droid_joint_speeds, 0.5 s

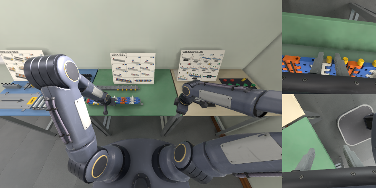R joints 25 5 30 127 -28 54 -46, 321 -233 191, 0 0 -100, -93 37 0, 67. L joints -17 36 -29 122 -16 4 9, 447 241 62, 32 1 -95, -2 100 0, 26. Torso joints 584. Base. Head 0 53. Camera 46 0 740, 60 0 -80, 0 -100 0

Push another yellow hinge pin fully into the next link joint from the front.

[0.00, 0.00, 0.00, 0.00, 0.00, 0.00, 0.00, 0.39, -0.08, -0.09, -0.06, 0.06, -0.01, 0.02, 0.00, 0.77, 0.000, 0.000, 0.000, 0.000, 0.00, 0.00]
